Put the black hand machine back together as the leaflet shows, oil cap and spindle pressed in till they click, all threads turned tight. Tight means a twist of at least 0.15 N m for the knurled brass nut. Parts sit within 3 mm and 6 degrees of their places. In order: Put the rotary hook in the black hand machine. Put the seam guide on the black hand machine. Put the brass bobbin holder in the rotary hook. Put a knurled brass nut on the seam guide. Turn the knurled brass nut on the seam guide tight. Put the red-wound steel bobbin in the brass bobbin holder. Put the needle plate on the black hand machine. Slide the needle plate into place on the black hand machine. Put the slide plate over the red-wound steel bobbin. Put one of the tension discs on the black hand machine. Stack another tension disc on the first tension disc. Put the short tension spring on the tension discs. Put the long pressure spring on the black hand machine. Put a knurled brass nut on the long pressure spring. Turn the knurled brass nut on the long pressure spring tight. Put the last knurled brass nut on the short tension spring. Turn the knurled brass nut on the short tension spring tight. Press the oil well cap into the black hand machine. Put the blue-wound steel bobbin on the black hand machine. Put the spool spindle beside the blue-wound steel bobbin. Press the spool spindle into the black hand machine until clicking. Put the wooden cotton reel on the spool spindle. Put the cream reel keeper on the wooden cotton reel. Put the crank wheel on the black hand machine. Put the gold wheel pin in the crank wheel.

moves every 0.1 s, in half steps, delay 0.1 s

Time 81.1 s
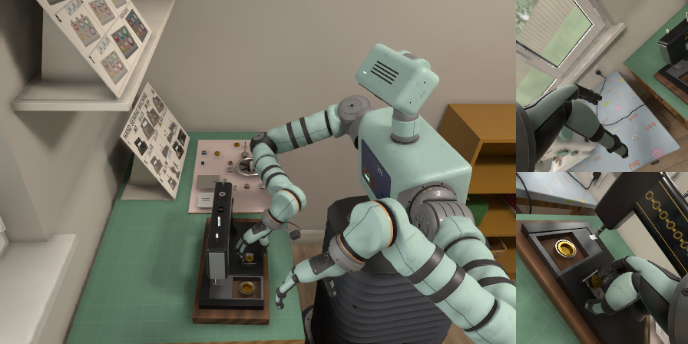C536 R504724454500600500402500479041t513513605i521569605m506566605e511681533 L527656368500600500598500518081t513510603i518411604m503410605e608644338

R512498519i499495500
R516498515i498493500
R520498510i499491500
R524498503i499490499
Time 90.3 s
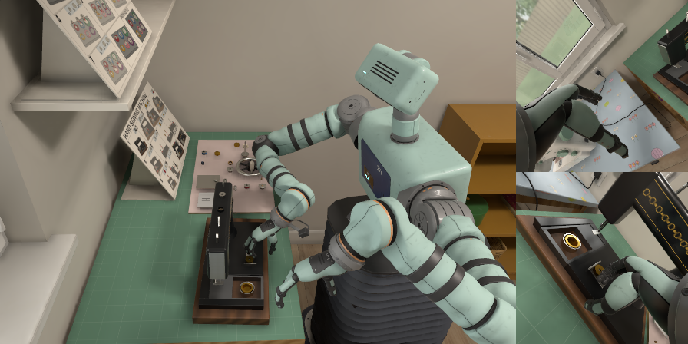C536 R510724456500600500402500479037t513513605i519560604m506566605e513684534 L527656368500600500598500518081t513510603i518411604m503410605e608645338

R511494488i501504501
R511488496i501505501
R495482512i500505500
R480480522
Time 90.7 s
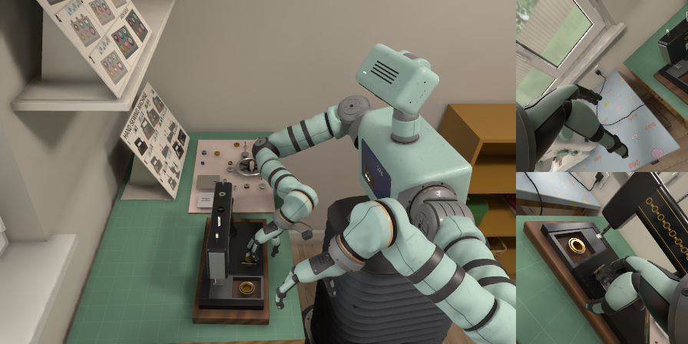C536 R511723454500600500402500479039t513513605i520564605m506565605e513684530 L527656368500600500598500518081t513510603i518411604m503410605e608644338

R484488518
hold
R500496503
hold
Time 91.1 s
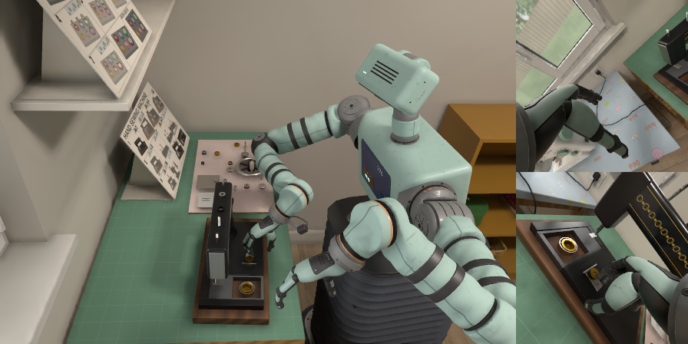C536 R508721457500600500402500479040t513513605i520566605m506566605e512683534 L527656368500600500598500518081t513510603i518411604m503410605e608644338

hold
hold
R480500490
R462506480
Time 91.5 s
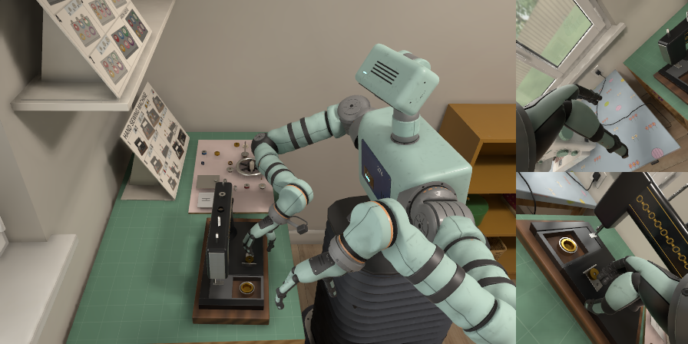C536 R508721456500600500402500479040t513513605i520566605m506566605e512682534 L527656368500600500598500518081t513510603i518411604m503410605e608644338

R472512486
R493514496
R507508504
R513502506
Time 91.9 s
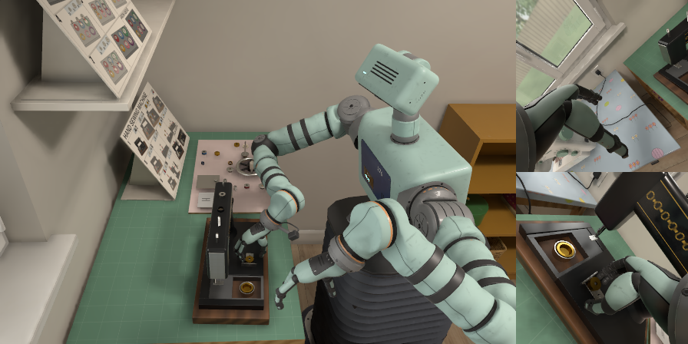C536 R503724454501600500402501479040t513513605i520566605m506566605e512683533 L527656368500600500598500518081t513510603i518411604m503410605e608644338

R511498512
R511498518i500497500
R512498519i500495500
R517498517i499492500
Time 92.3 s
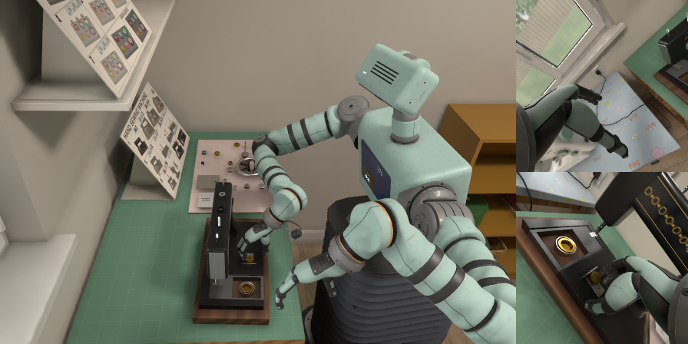C536 R505724456500600500402500479043t513513605i521571605m506566605e512684534 L527656368500600500598500518081t513510603i518411604m503410605e608644338

R520498510i499491500
R524498503i499489500
R524498494i500490499
R522498487i501491499e497498482
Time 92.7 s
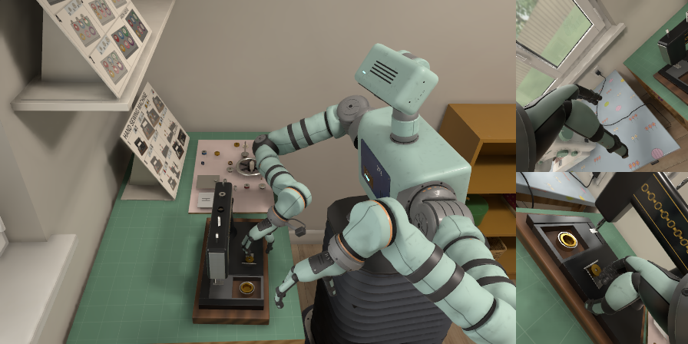C536 R508725458500600500402500479041t513513605i518567606m506566605e513685536 L527656368500600500598500518081t513510603i518411604m503410605e608645338

R514496481i502495499
R509496481i502499500
R509492490i501504501
R511488496i500505501
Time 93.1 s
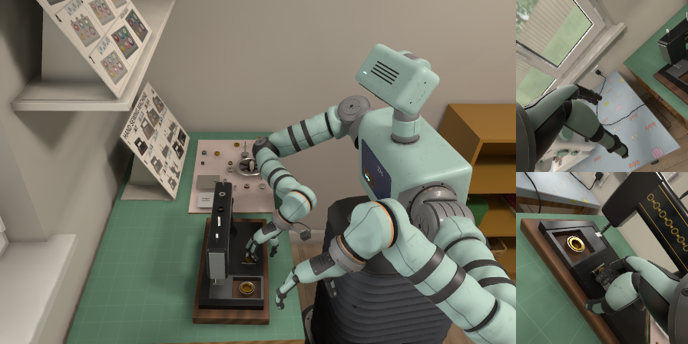C536 R511724454500600500402500479036t513513605i520560605m505564605e513685531 L527656368500600500598500518081t513510603i518411604m503410605e608644338

R496484510i500505501
R477482520i500503500
R462490507
R455500487
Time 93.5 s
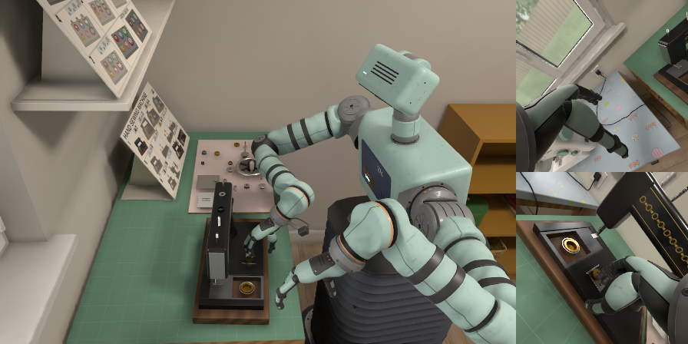C536 R508722456500600500402500479040t513513605i520565605m506566605e512683533 L527656368500600500598500518081t513510603i518411604m503410605e608644338

R471508488
R493512496
R509510502
R515504508
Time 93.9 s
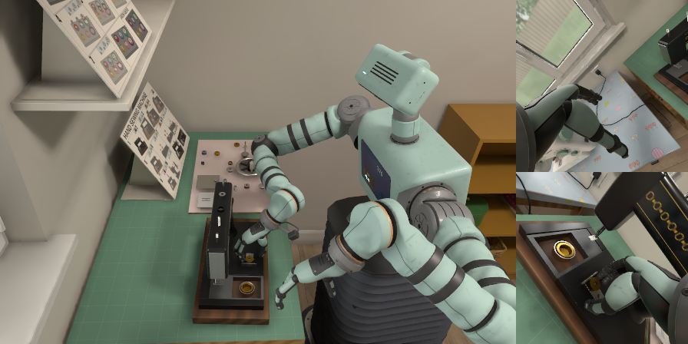C536 R503724454500600500402501479040t513513605i520566605m506566605e512683533 L527656368500600500598500518081t513510603i518411604m503410605e608644338

R512498513
R509498516i499496500
R511498518
R517498517i499492500
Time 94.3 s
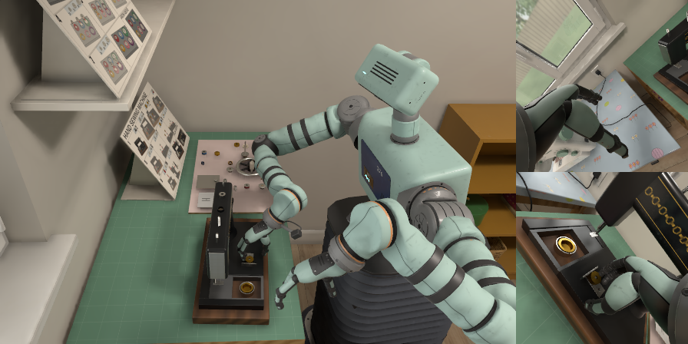C536 R505725456500600500402500479043t513513605i521571605m506566605e512684534 L527656368500600500598500518081t513510603i518411604m503410605e608644338

R522498511i499490500
R524498503i500489499
R524498494i500489499
R522496487
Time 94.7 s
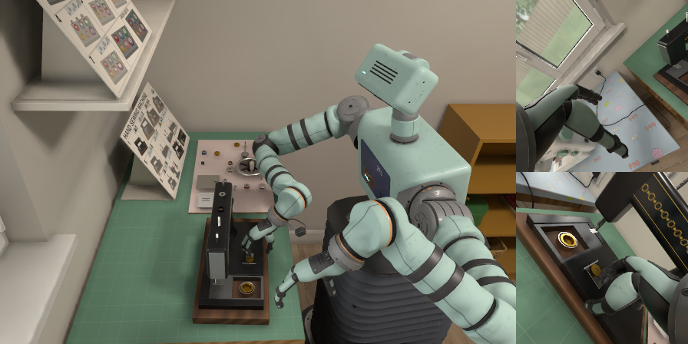C536 R508725458500600500402500479041t513513605i518567605m506566605e513685536 L527656368500600500598500518081t513510603i518411604m503410605e608645338

R516496482
R509498481i502501500
R509494490i501505501
R511488496
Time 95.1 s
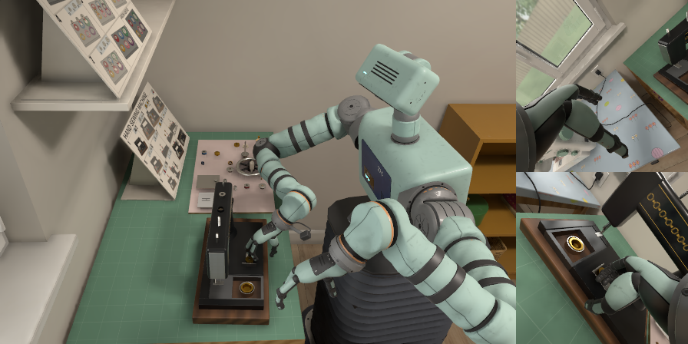C536 R511724454500600500402500479037t513513605i520561605m504565605e513686532 L527656368500600500598500518081t513510603i518411604m503410605e608645338

R496482507
R481480521i500502500
R484486518
R495494509
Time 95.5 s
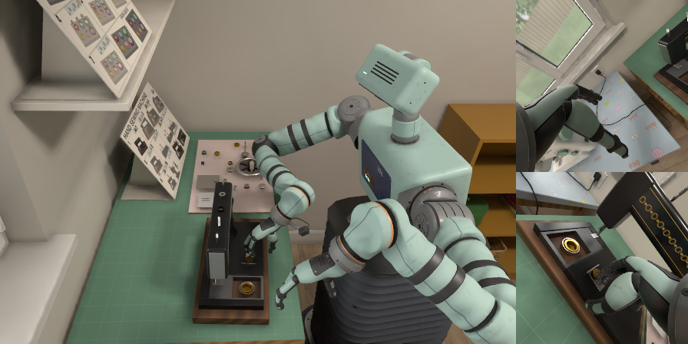C536 R509721456500600500402500479040t513513605i520565606m506566605e512684533 L527656368500600500598500518081t513510603i518411604m503410605e608644338

hold
hold
R493496493t500503500i500497500m500497500
R482496487t500509500i500491500m500492500
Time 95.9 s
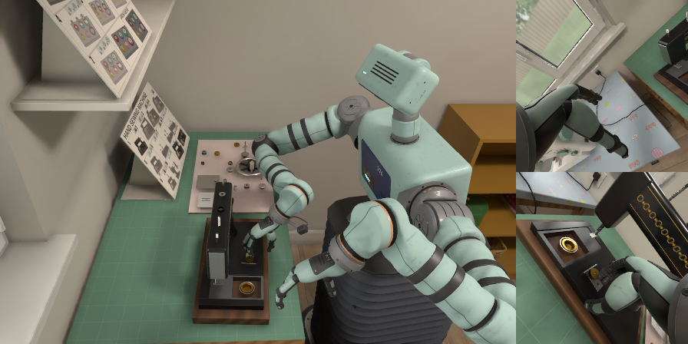C536 R508721456500600500402500479040t513513605i520566605m506566605e512684534 L527656368500600500598500518081t513510603i518411604m503410605e608644338

R479496484t500512500i500488500m500488500
R479494484t500512500i500487500m500488500
R481494486t500506500i500496500m500494500
R484496488499494501500t500508498i499495499m499497499
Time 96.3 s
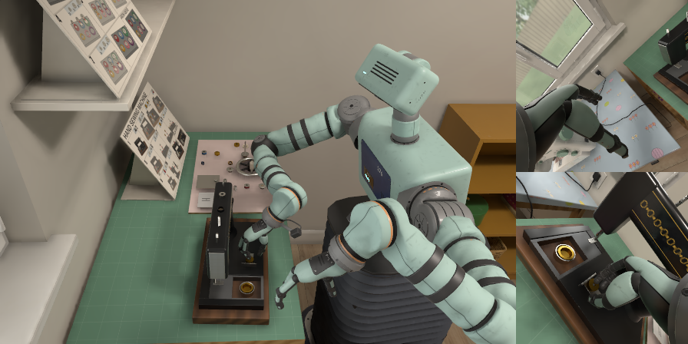C536 R503721453500600500402501479016t513525605i520553606m506553605e512683531 L527656368500600500598500518081t513510603i518411604m503410605e608644338

R493496493500464500500t500501500i500497500m500498500
R500496500500432500500t500502499i500498499e495482554
R502498504497416500500t501511496i499494498m500494498
R502498504497412500500t499500500i500498500m500498500
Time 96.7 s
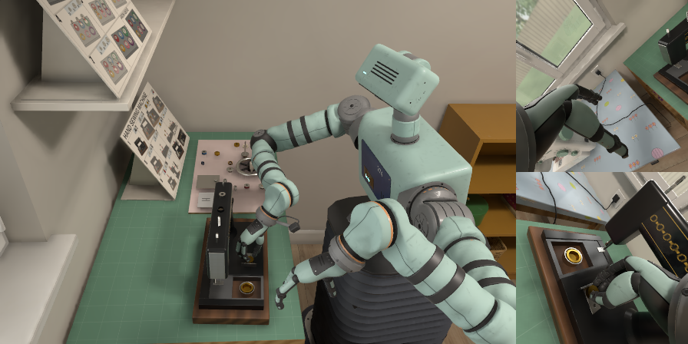C536 R502721451500600501415501447009t513529604i520550605m506551605e511681536 L527656368500600500598500518081t513510603i518411604m503410605e608644338

R502496504499410499500t500502499i500499500m500498499
R500496503499410499500t501509497i499495498m499495498
R500496503499412499500t500497502i500501501m500500501
R500496503497420500500t500499500i500499500m500500501
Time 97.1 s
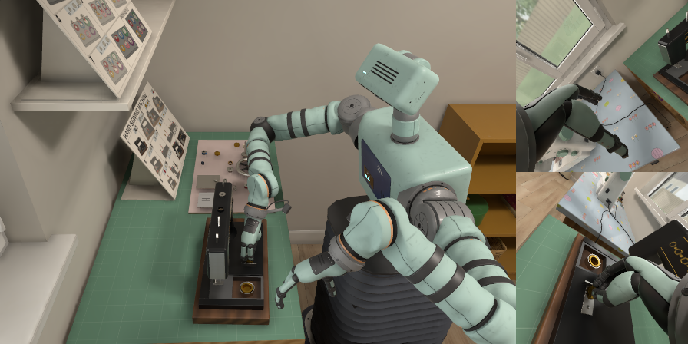C536 R501721451500600501467501406000t514536602i519546604m505546603e510675546 L527656368500600500598500518081t513510603i518411604m503410605e608644338

R501498501497450500500t500505498i500496499m500497499
R501502501499482499500t499497501i501501500m500502500
R503506503m500502501
R503508503
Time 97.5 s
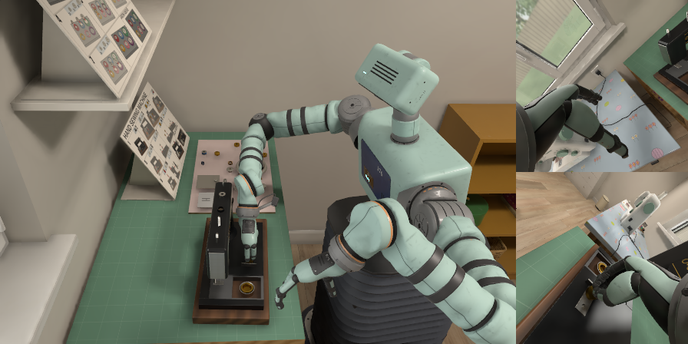C536 R501722451500600500497500400000t513534603i520546604m505546604e509672547 L527656368500600500598500518081t513510603i518411604m503410605e608645338

R503512503500500500500t500497501i500502501
R502518504500506500500
R502520504501542499500
R502520504501580499500t501498501m500501501
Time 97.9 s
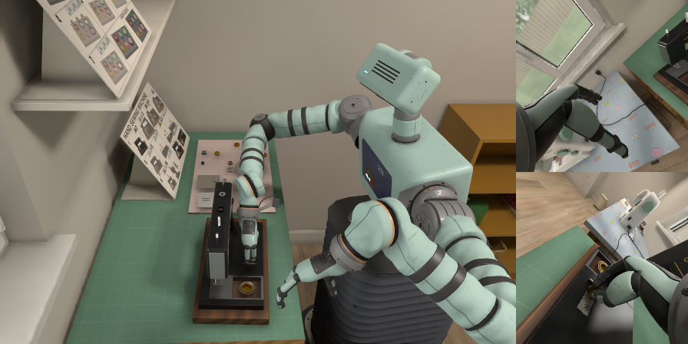C536 R502722451500600500490500400004t512532603i520549605m505548605e510673547 L528655368500600500598500518081t513510603i518411604m503410605e608644338

R501520501500598500500t502497502
R500518503500604500500t503498501
R502516504499604499500t505499501
R502516507499604499500t506499501m500502503
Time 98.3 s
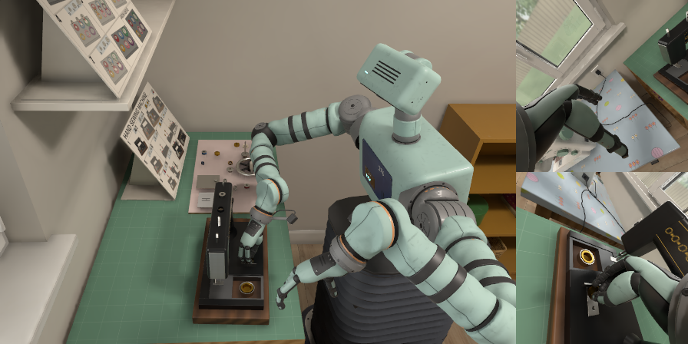C536 R502723451500600500427500432006t509530604i520547605m505548604e511678543 L528656368500600500598500518081t513510603i518411604m503410605e608644338

R502516507501604499500t507499501i500502500m500501503
R502516507501596499500
R505516507500560500500t506499500
Rm500502503
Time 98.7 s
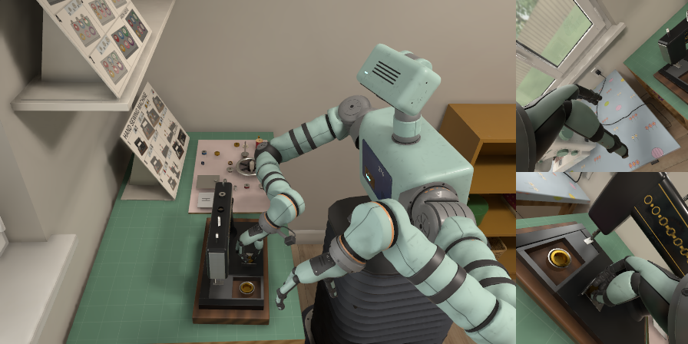C536 R501723451499600500400499495006t512530605i520549605m506548604e514687528 L527656368500600500598500518081t513510603i518411604m503410605e608644338

hold
R504516504500502497500
R504514504t504496500i500503500m499506503
R506504505t504489500i500509500m499513503
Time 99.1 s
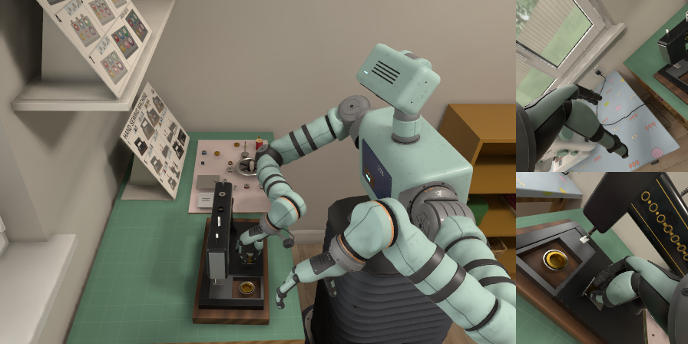C536 R501723451499600500400499499007t513529604i520549605m506548604e515688525 L527656368500600500598500518081t513510603i518411604m503410605e608644338

R506492505t504485500i500510500m499518503
R502488504t499489500m499518503
R501488501t497497500
R504490501t496501500m500499499
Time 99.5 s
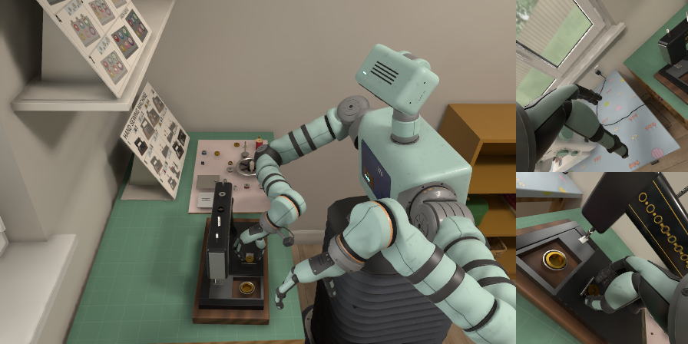C536 R501722451500600500400500500033t516517604i520559605m505565607e514688525 L527656368500600500598500518081t513510603i518411604m503410605e608644338

Rm501494498
hold
hold
R500498503500458500500t500503500i500498500m500497500
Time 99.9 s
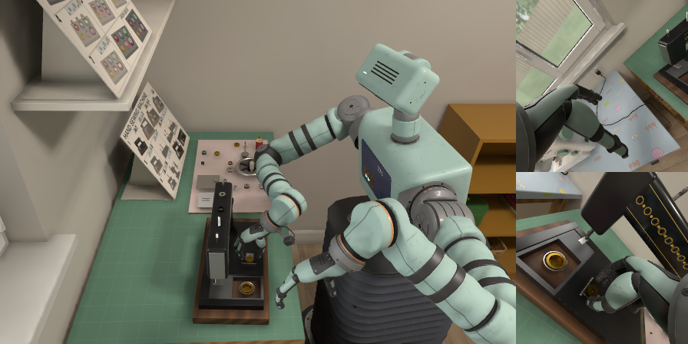C536 R502721451500600500400500500030t513518604i520560605m505561605e514687525 L527656368500600500598500518081t513510603i518411604m503410605e608644338

R502498504500416500500t500508500i500492500m500492500
R502496504500400500500i500493500
R502496504499396499500t500508498i500496499m500496498
R500496503497396500500t499500500i500499500m500498500
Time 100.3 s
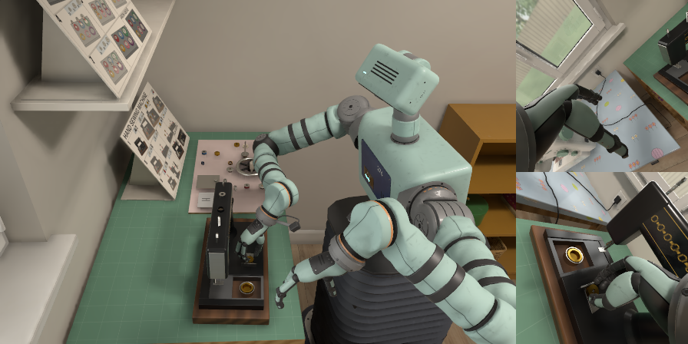C536 R502721451500600502417501444016t513525604i520553605m505554605e513685536 L527656368500600500598500518081t513510603i518411604m503410605e608644338

R500496503497398500500t500503500i500496500m500495500
R499496501499398499500t500501501i500497501m500497501
R499496501497406497500t500503500i500496500m500496500
R499498501496442499500t500505499m500497499
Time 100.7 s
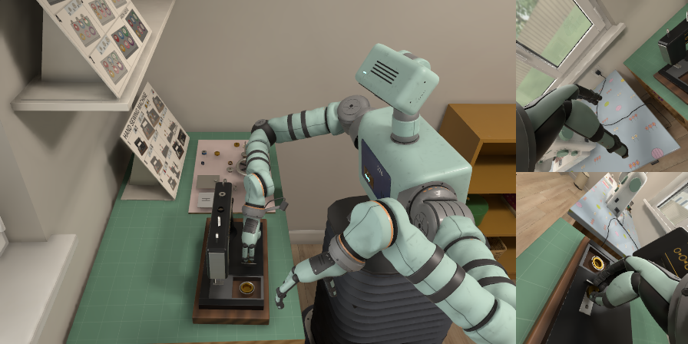C536 R502721451500600502480502402010t513527604i520550605m505550605e511677547 L527656368500600500598500518081t513510603i518411604m503410605e608644338

R500502503497478500500t501515495i499493497m499492497
R503506503t500501500i500499500m500499500
R501508501t501506498i499496499m500497499
R501512501t499494502i500503501m501503501
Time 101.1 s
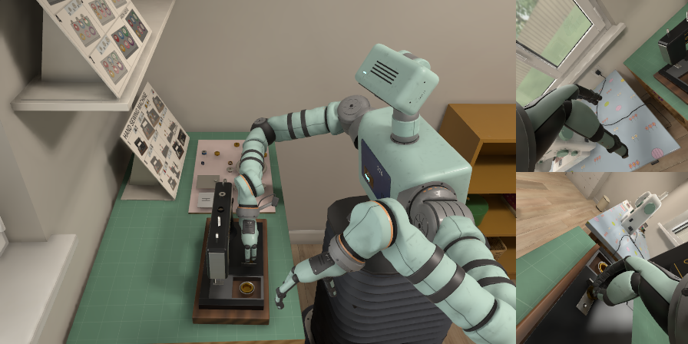C536 R502722451500600500497500400000t513535603i520547604m505546604e511676547 L527656368500600500598500518081t513510603i518411604m503410605e608644338

R500516503500508500500
R500518506501544499500m500503501
R500518506501580499500t500494502i501505502
R499518504501598499500m500502501
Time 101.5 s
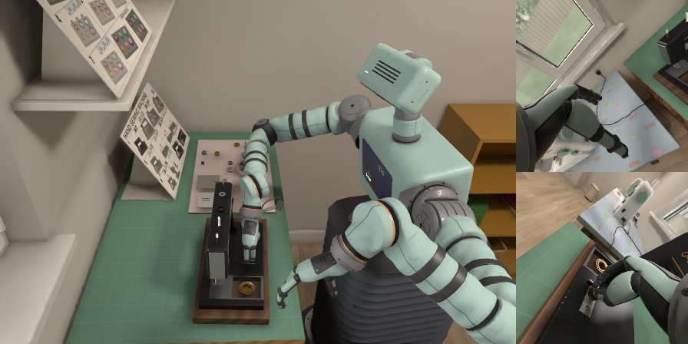C536 R502723451500600500475500403000t511535602i519545604m506548604e512677547 L528655368500600500598500518081t513510603i518411604m503410605e608644338

R499518504501604499500t502499501i500503501m500499500e518554465
R499518504500604500500t503503499i500501500m499496499
R500518503500604500500t504505499i499500500
R500516503501604501500i500500501
